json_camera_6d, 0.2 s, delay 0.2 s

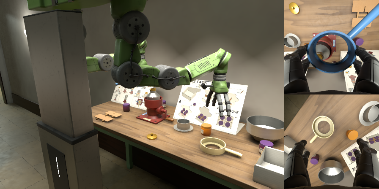R 378 73 1027, 3 96 28, -14 -27 95, 126, tips 18 -74 147, 18 74 147, -18 74 147, -18 -73 147. L -5 -91 1382, 3 96 27, -71 -17 68, 109, tips 19 63 147, 18 -62 147, -18 -61 147, -18 63 147. Base. Camera 1344, -3 -96 -27
{"right": {"position": [0.378, 0.073, 1.027], "rotation": [-0.989, 0.071, -0.129, -0.144, -0.269, 0.952], "gripper": 0.126, "thumb": [0.018, -0.074, 0.147], "index": [0.018, 0.074, 0.147], "middle": [-0.018, 0.074, 0.147], "ring": [-0.018, -0.073, 0.147]}, "left": {"position": [-0.005, -0.091, 1.382], "rotation": [-0.699, 0.213, -0.683, -0.715, -0.170, 0.679], "gripper": 0.109, "thumb": [0.019, 0.063, 0.147], "index": [0.018, -0.062, 0.147], "middle": [-0.018, -0.061, 0.147], "ring": [-0.018, 0.063, 0.147]}, "base": [0.000, 0.000, 0.000]}

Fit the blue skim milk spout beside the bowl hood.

{"right": {"position": [0.378, 0.072, 1.027], "rotation": [-0.989, 0.072, -0.129, -0.144, -0.269, 0.952], "gripper": 0.126, "thumb": [0.018, -0.075, 0.147], "index": [0.018, 0.074, 0.147], "middle": [-0.018, 0.074, 0.147], "ring": [-0.018, -0.074, 0.147]}, "left": {"position": [0.041, -0.086, 1.384], "rotation": [-0.982, 0.080, -0.170, -0.185, -0.265, 0.946], "gripper": 0.094, "thumb": [0.019, 0.046, 0.149], "index": [0.018, -0.034, 0.148], "middle": [-0.018, -0.035, 0.149], "ring": [-0.018, 0.034, 0.149]}, "base": [0.000, 0.000, 0.000]}
